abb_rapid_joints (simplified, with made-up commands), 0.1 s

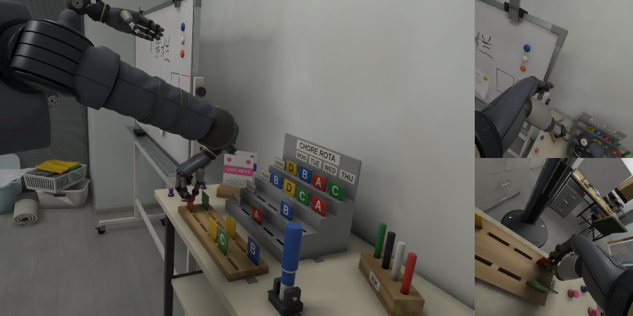R joints 66 24 -80 59 104 -95 -116, 513 -141 61, 0 0 -100, -86 51 0, 0, tips 15 40 124, 23 53 125, 6 53 125, -10 40 64, -21 39 58. L joints 61 23 -12 111 52 -87 72, 580 111 539, 25 -83 -49, -97 -20 -15, 96, tips 15 12 123, 21 -106 124, 4 -106 125, -13 -107 122, -28 -104 102. Torso joints 749. Base. Camera -267 -816 468, 81 53 -26, 56 -82 7
T_ROB_R: MoveAbsJ [65.5,24.0,-79.9,59.4,104.3,-94.7,-116.2], v10, fine, tool0;
T_ROB_R: g_MoveTo 0.0;
T_ROB_R: Set_thumb [14.8,39.7,124.2];
T_ROB_R: Set_index [23.3,53.4,125.4];
T_ROB_R: Set_middle [6.3,53.0,125.4];
T_ROB_R: Set_ring [-10.2,40.2,64.3];
T_ROB_R: Set_little [-21.4,39.1,57.8];
T_ROB_L: MoveAbsJ [61.4,23.4,-11.7,111.4,52.4,-86.7,72.4], v10, fine, tool0;
T_ROB_L: g_MoveTo 96.0;
T_ROB_L: Set_thumb [15.0,12.0,123.1];
T_ROB_L: Set_index [21.1,-105.6,124.2];
T_ROB_L: Set_middle [4.0,-106.2,125.3];
T_ROB_L: Set_ring [-12.6,-106.9,121.5];
T_ROB_L: Set_little [-28.1,-104.4,102.2];
Set_torso [749.2];
Set_base [0.0,0.0,0.0];

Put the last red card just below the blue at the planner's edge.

T_ROB_R: MoveAbsJ [65.9,24.5,-79.5,60.8,104.5,-95.2,-115.2], v60, fine, tool0;
T_ROB_R: Set_thumb [16.8,51.8,119.8];
T_ROB_R: Set_index [22.2,48.1,123.1];
T_ROB_R: Set_middle [5.5,46.9,122.2];
T_ROB_R: Set_ring [-10.2,40.1,61.4];
T_ROB_R: Set_little [-20.3,39.9,54.9];
T_ROB_L: MoveAbsJ [61.5,23.5,-11.6,111.4,52.4,-86.7,72.4], v10, fine, tool0;
